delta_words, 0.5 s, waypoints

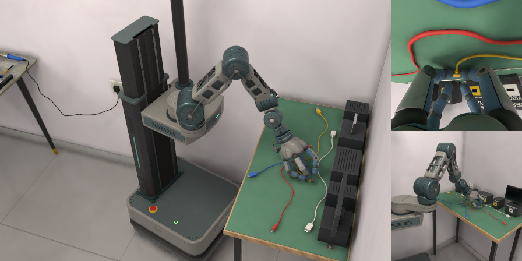R 366 1373 1231, 50 70 -52, 85 -51 14, 30, tips 0 -24 157, 24 0 157, 0 25 157, -25 0 157. Camera 1401, -4 67 74, 100 6 0

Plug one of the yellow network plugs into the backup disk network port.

R right 2 near 1 open 3t500498501i502500501m500500500r500500500
